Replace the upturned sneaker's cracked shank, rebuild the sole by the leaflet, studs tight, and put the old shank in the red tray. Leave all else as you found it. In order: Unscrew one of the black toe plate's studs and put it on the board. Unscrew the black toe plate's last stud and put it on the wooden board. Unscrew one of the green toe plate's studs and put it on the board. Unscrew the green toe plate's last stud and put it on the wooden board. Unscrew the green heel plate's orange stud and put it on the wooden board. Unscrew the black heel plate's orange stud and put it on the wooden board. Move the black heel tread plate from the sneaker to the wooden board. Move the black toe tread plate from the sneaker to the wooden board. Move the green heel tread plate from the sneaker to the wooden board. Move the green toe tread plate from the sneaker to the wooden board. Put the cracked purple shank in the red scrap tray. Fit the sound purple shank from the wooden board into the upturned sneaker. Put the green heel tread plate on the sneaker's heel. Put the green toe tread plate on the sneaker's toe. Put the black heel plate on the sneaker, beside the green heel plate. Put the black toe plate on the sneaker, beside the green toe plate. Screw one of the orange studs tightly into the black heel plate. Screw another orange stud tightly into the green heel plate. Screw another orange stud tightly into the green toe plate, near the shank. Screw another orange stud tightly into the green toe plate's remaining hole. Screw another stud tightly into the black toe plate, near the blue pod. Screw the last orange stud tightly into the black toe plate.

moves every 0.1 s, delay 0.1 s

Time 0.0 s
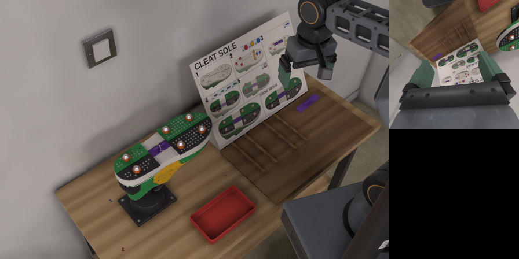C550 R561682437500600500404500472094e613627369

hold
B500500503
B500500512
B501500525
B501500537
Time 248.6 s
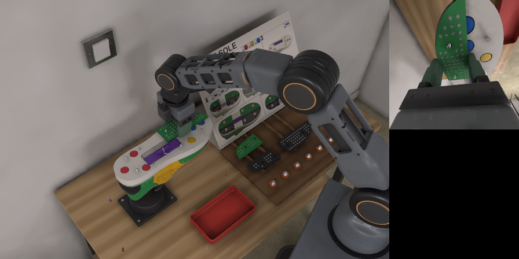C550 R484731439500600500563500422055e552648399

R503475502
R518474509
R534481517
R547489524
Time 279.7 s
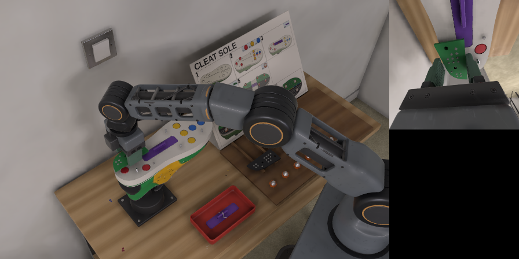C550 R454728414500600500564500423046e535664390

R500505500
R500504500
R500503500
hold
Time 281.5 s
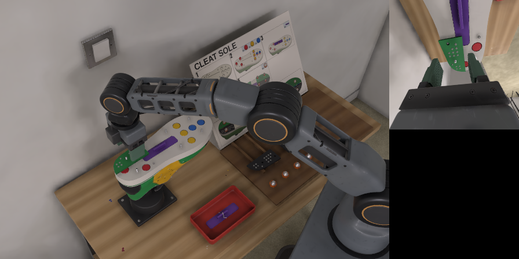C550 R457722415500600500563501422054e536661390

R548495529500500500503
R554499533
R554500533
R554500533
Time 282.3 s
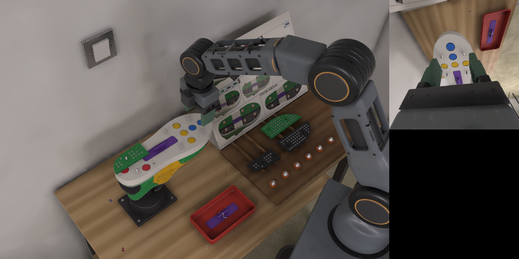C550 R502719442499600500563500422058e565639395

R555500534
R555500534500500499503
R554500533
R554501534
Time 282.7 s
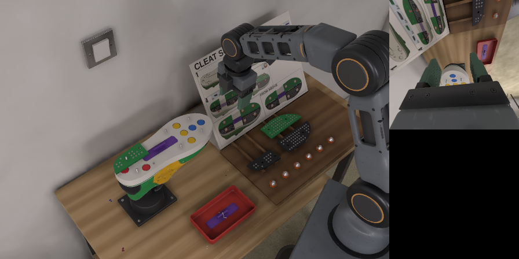C550 R527719457500600500563500422061e576635397

R554503534
R553510533
R550520531501500500503
R542534527
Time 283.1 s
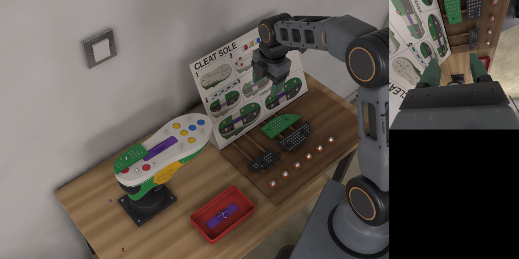C550 R551723471499600500563500422064e583635401

R533547522500500499500
R521557515
R511562508
R504562504
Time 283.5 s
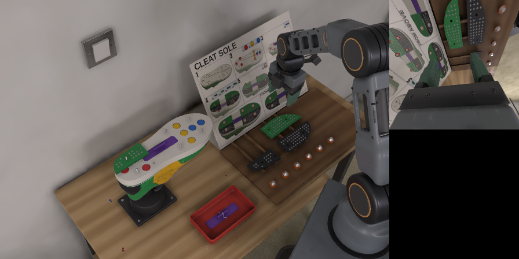C550 R564744478500600499563500422064e585640413

R500558502501500500503
R499545501
R499531500
R499516500
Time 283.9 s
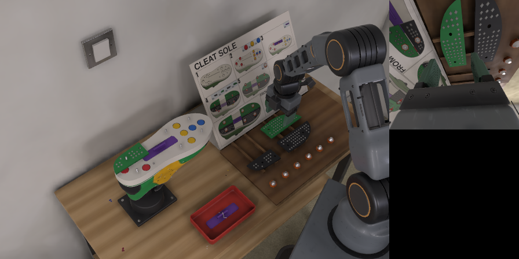C550 R564767479500600500563500422067e581651425

hold
hold
hold
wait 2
R500510500
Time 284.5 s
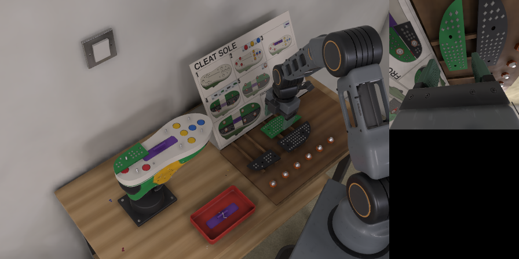C550 R564769479500600500563500422067e581653427

R500519500500499500500
R500519500
R500513500
R500507500
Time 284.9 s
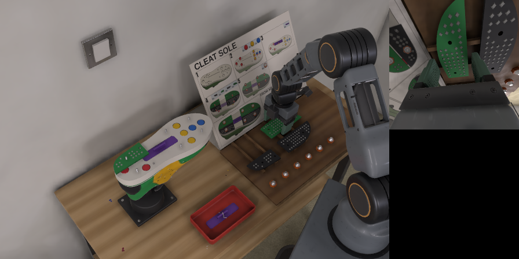C550 R564776479500600500564500423067e580657430

hold
hold
R500500500500500500483
hold
hold
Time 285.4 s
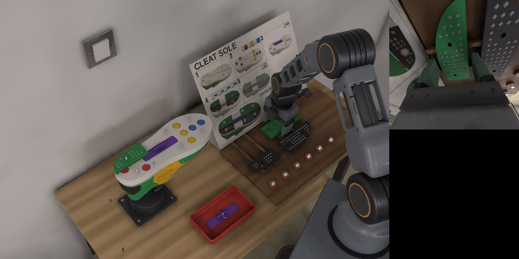C550 R564777479500600500564500423067e579658431

hold
hold
hold
R500500500500500500493
hold
R500500500500500500504
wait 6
R500487500
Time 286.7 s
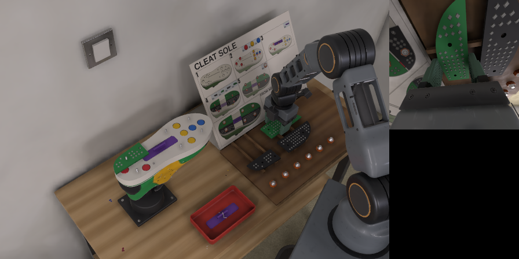C550 R564777479500600500564500423055e579658431

R499473499
R493462496
R486455492
R478448489
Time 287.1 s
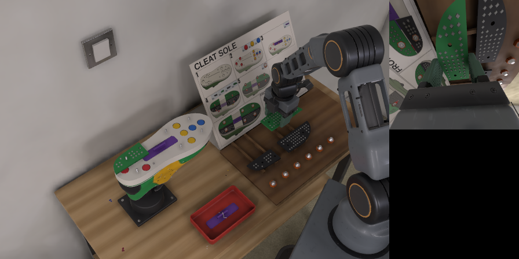C550 R562764478500600500564501423055e580652425

R473444486499500500500
R470444484
R467446483
R461451481
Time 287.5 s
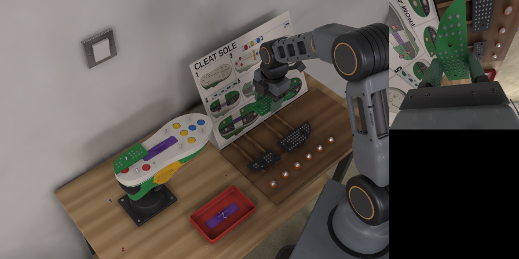C550 R550740472500600500564500423055e580640411

R455458478
R449467475
R446476472
R443485471
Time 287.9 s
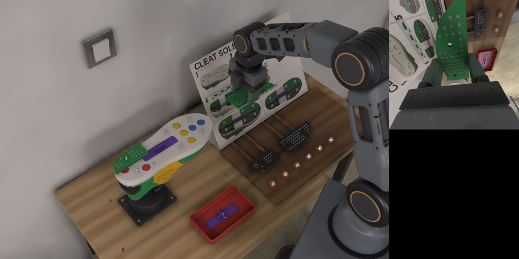C550 R529722462500600500564500423055e577636401

R441493471
R440498471
R440501470
R443503471
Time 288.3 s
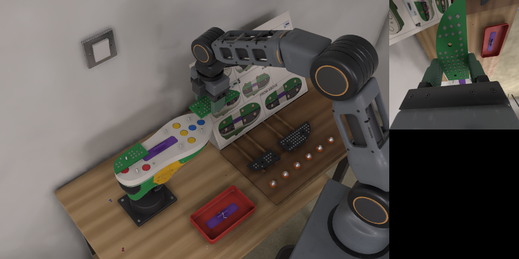C550 R503719449500600500564500423055e567639399

R448506474
R465515483
R484521492
R495515498
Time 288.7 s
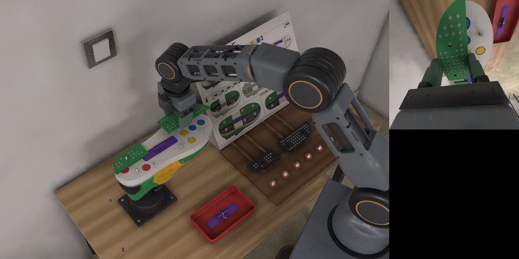C550 R485724440500600500564500423055e555646398

R499505500500501500500
R500501500
hold
hold
R500501500
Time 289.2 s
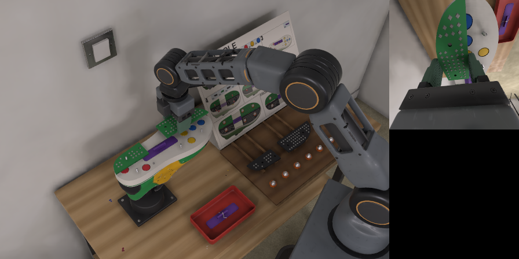C550 R484726440500600500563500422055e553648398

R500502500
R500504500
R500505500
R500505500
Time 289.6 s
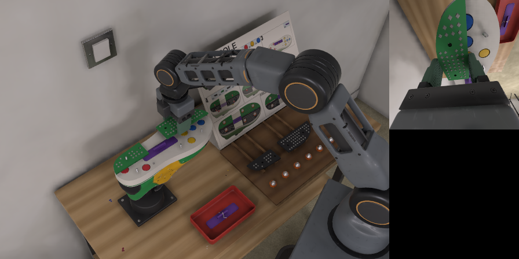C550 R484728440500600500563500422055e553648399

R500504500
R500504500
R500505500
R500505501
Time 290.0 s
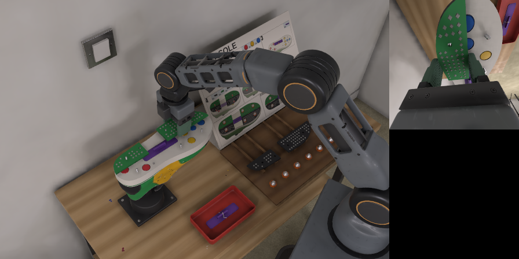C550 R484730439500600500563500422055e552648399

hold
R500500500
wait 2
R500500500500500500510
R500500500500500500508
hold
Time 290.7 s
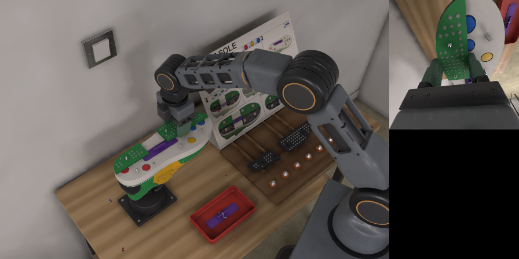C550 R484731440500600500563500422055e552649399

hold
hold
hold
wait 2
R500489500
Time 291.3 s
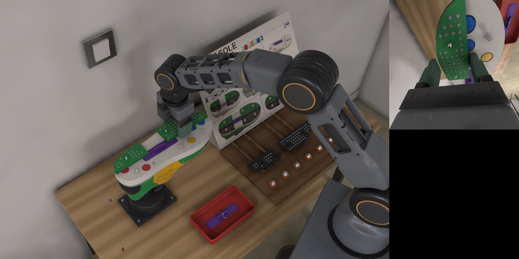C550 R484731440500600500563500422063e552649399

R502478500
R510474500
R521477501
R539486503
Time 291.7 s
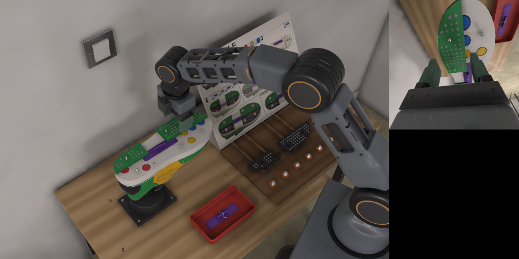C550 R486723440500600500563500422063e555646398

R554495504
R561499504
R562500503500500500497
R562502503
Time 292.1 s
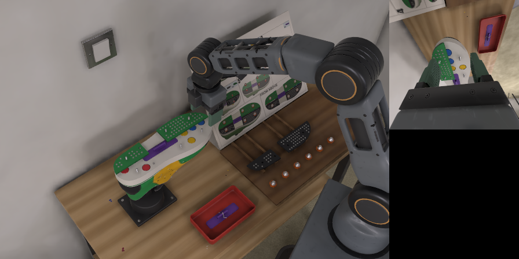C550 R507719441500600500563500422063e570636393

R561505503
R559513504
R554523504500500499496
R545537503
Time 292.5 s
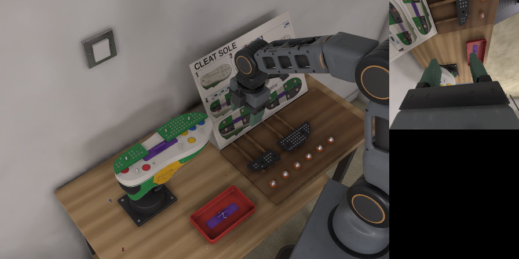C550 R534722442499600500563501422060e584630387

R534549503
R521557502
R511559501
R505558501
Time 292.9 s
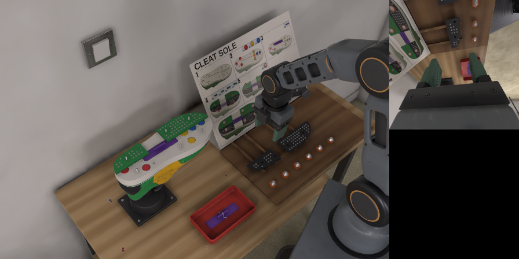C550 R550742443499600500563500422059e584632393

R501555501
R499543500
R499528500
R500514500
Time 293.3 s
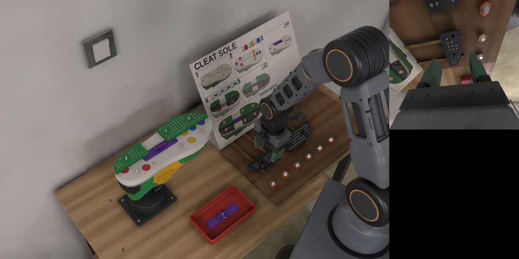C550 R551765443500600499563500422059e574641408

hold
hold
hold
R499509500
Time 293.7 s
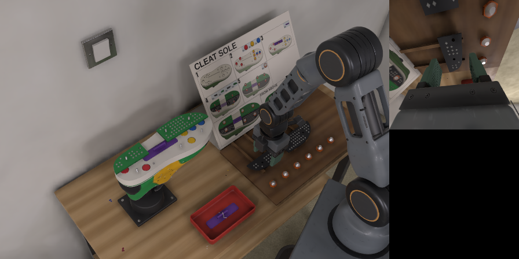C550 R551769443500600500563500422059e572643411

R498518500
R498519500
R500513500
R500506500
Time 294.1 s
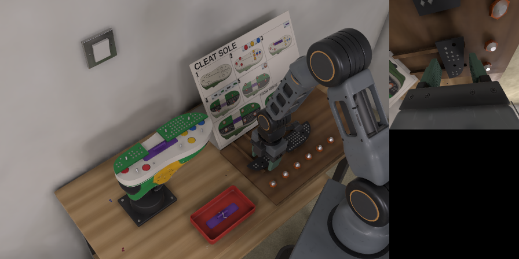C550 R551775442500600500563500422059e570647414

R500502500
hold
R500500500500500500482
hold
hold
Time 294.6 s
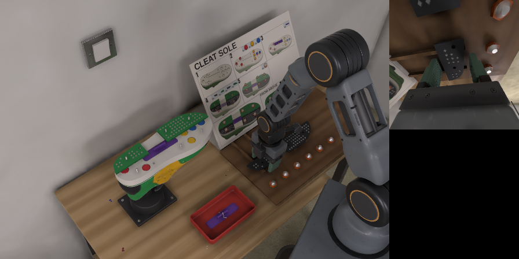C550 R551776442500600500563500422059e569648415

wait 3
R500500500500500500493
hold
hold
R500488500500500500504
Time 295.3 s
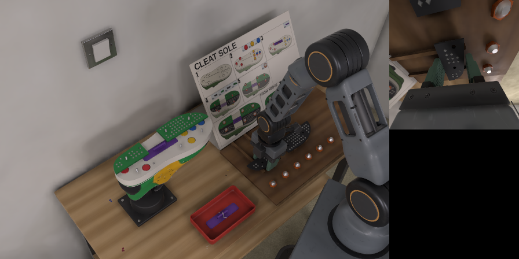C550 R551776442500600500563500422046e569648415

R499476499
R494467492
R486463484
R477460475
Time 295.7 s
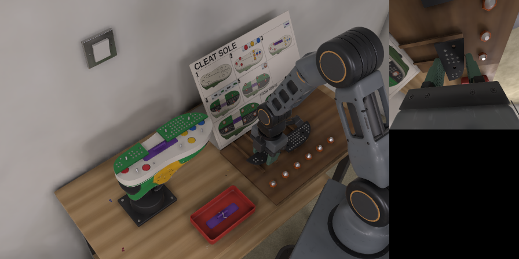C550 R548765440500600500563500422046e572642409

R471459469
R468458466
R467459465
R467459466
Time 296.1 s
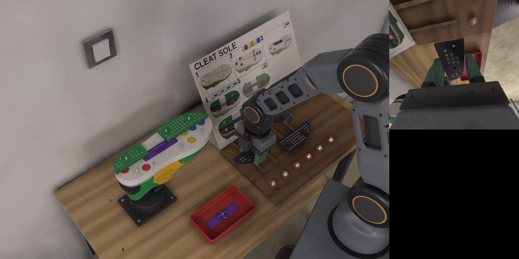C550 R536747427500600501563500422046e577633392

R466459467
R462462469
R457466471
R450471475
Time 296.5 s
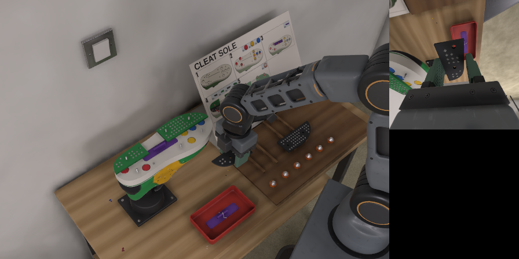C550 R519729413500600501563501422046e581630381

R446476480
R442484485
R439490490
R437496495
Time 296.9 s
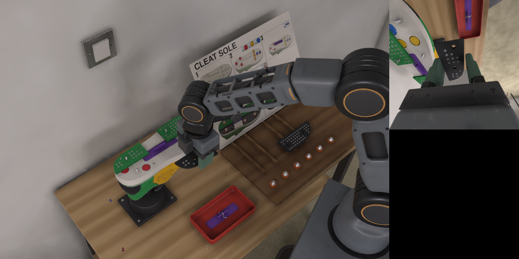C550 R495720405501600500563500422046e571633381

R437500498
R440504499
R447508499
R466515499
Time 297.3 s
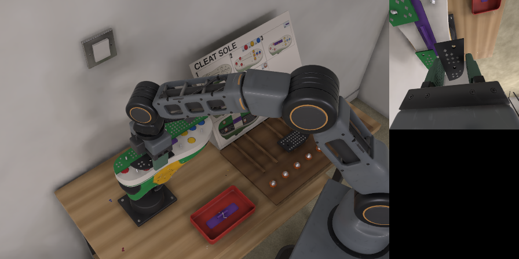C550 R469720404501600500563500422046e550645384

R485520500
R495514500
R499505500
hold
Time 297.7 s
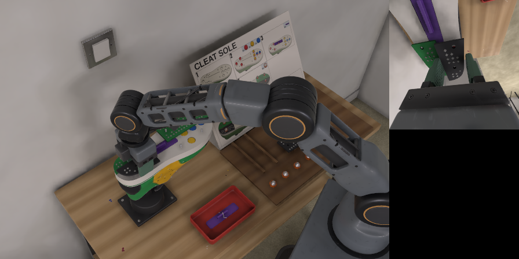C550 R462726404500600500563500422046e542653385

hold
hold
R500502500
R500503500
R500504501
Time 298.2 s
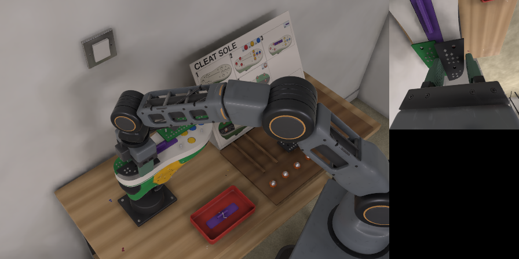C550 R462726404500600500563500422046e542653385

R500504501
R500504500
R500505500
R500505500501499501500
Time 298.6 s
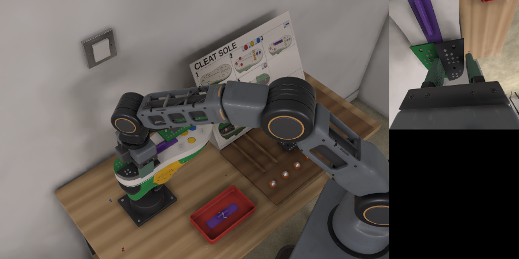C550 R462728404500600500563500422046e541653385

R500505500502499502500
R500502500502500502500
R500501500
hold
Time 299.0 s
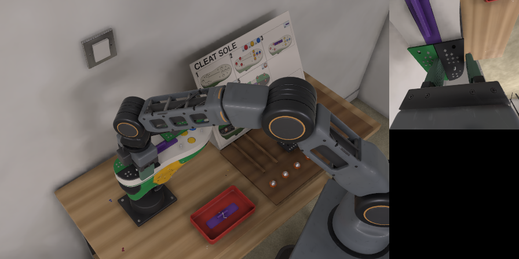C550 R462730404498600502563503423046e542653385

R500500500
R500500500500500500510
R500500500500500500508
hold
hold
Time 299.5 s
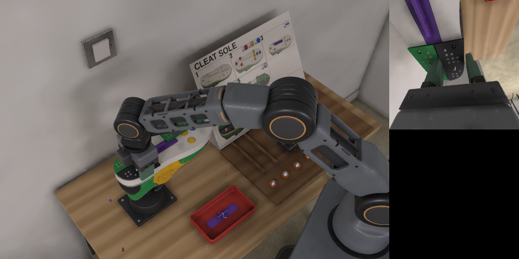C550 R462730404498600503563504423050e542653385

hold
hold
hold
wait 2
R500488500
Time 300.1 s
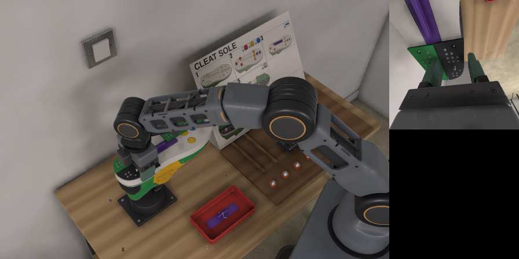C550 R462730404498600503563503423054e542653385

R504477501
R521476504
R539482508500500500503
R553490511
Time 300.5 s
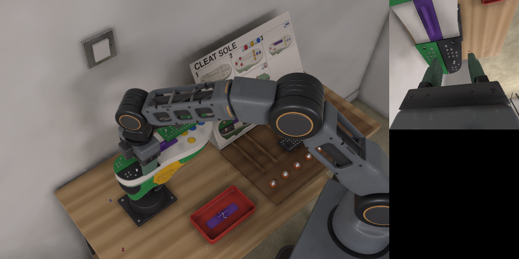C550 R466723405498600503563504423054e546648384

R561497512
R565500512499500499500
R565501513
R564504515
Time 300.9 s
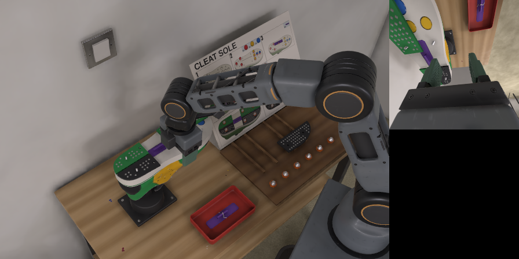C550 R492720410497600502563503423057e566635383

R563507517500500499503
R561512521
R559517525500500498500
R555523529
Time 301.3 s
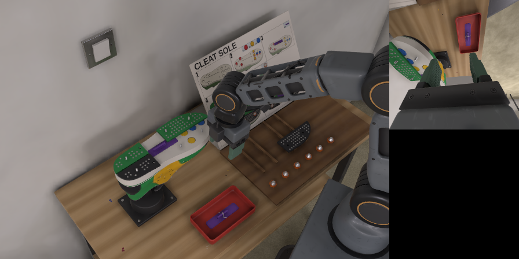C550 R519723417497600502564503423060e584629380

R551528532
R546532535500500499500
R541536537500500499504
R539538539
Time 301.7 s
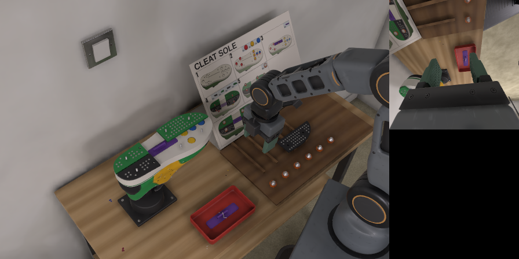C550 R542735430498600501564502423060e587629383

R539539539500500499505
R538539539
R537539539
R537537538
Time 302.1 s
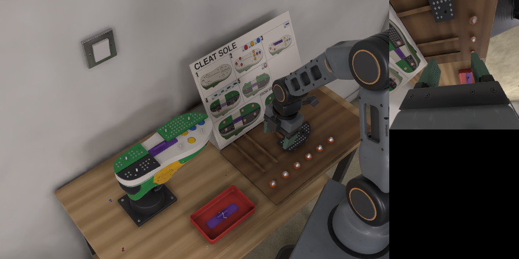C550 R559752447499600500564500423065e584634400

R535535536
R527528528501500499500
R519519519
R510510510
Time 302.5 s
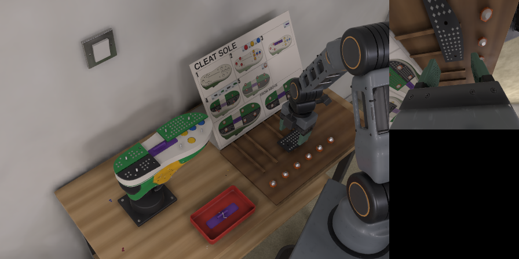C550 R574766461499600500564500423065e586644418

hold
R500501501
hold
R500502500
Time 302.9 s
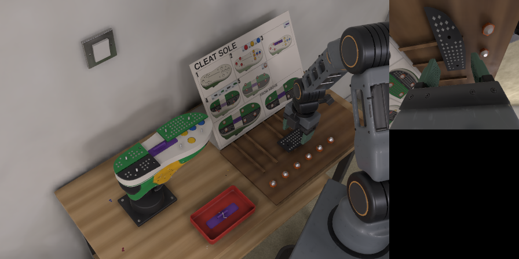C550 R577769464500600500564501423065e587646421

R500509500
R499517500499501500500
R499518501
R500513501
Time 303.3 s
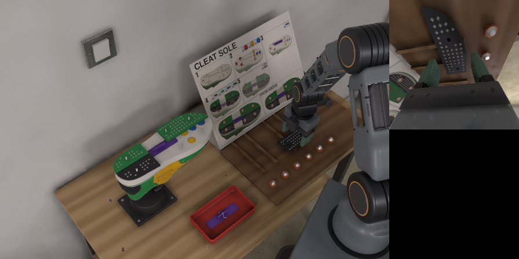C550 R576773464500600500563500423065e586648424

R500506500
hold
hold
R500500499500500500485
hold
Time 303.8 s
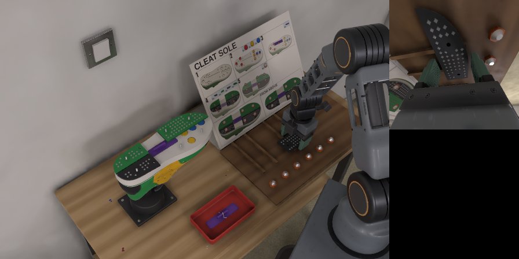C550 R576776464500600500563500422065e585651426

R500500500
hold
hold
hold
hold
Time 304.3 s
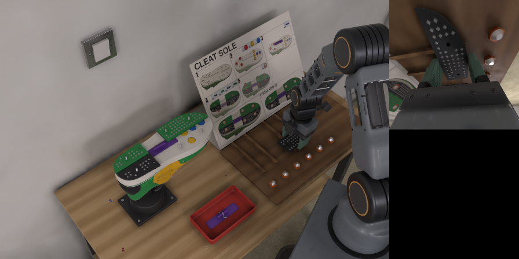C550 R576776464500600500563500422055e585651426

hold
R500500500500500500492
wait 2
R500488500
R499475499
R491465493
R482460487
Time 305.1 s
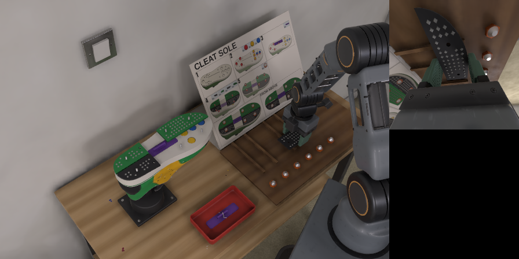C550 R576771464500600500563500422055e586647422

R473456480
R466454475
R463454473
R463454472
